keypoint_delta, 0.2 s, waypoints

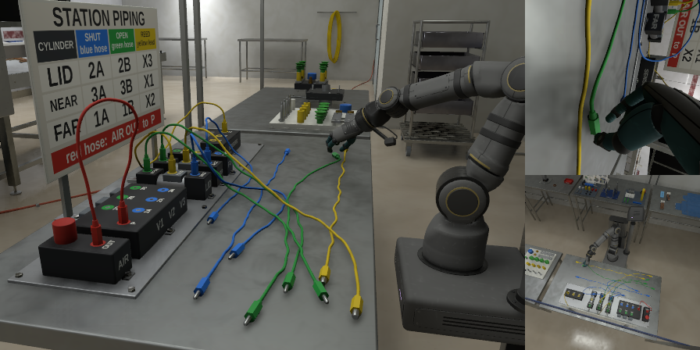R 209 336 1251, -10 71 69, -98 5 -20, 11, tips 13 23 105, 13 55 106, 5 36 62. Base. Camera 357, 0 31 95, 100 0 0

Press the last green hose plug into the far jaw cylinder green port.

R500500500505500501496501499t500500500i501500500m500500501 B500500500
